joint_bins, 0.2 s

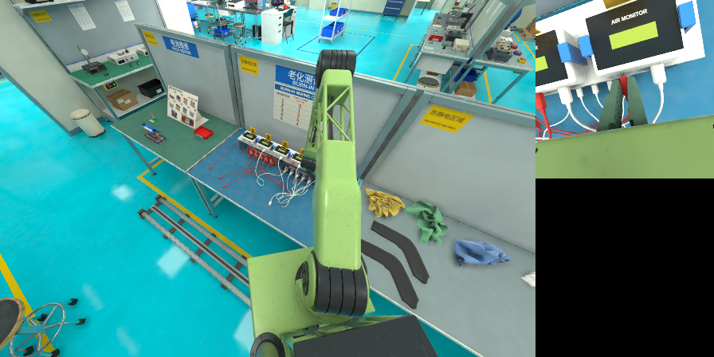R joints 16 64 125 22 -37 6, 738 -255 146, 36 -34 -87, -69 -72 0, 10. Torso joints 973. Base. Head -10 52. Camera 14 182 1088, 61 -11 -79, -17 -99 0

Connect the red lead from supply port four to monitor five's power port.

129 128 126 128 130 127 0 128 128 128 128 128 128
